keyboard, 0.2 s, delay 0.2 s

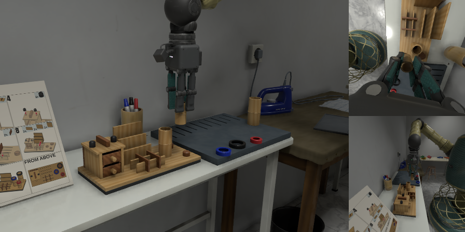R 21 213 849, 1 100 1, -48 0 88, 25. Camera 377, 1 28 96, 100 -2 0

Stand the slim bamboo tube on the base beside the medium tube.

> f1 s1 x24
